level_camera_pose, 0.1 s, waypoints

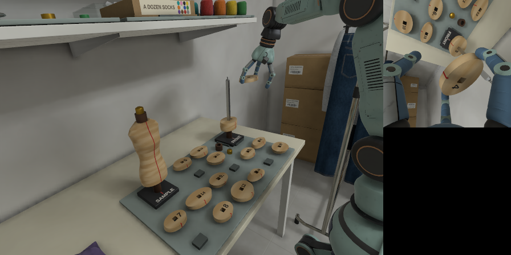R 267 212 916, -23 95 19, -70 -30 64, 113, tips 0 -61 148, 60 29 147, -59 29 146. Base. Camera 569, -4 41 91, 99 10 0
R567553479477595519430470564113t500500500i500500500m500500500 B500500500

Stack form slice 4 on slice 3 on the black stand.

R563551481480596517429473565099i485497501m515496501
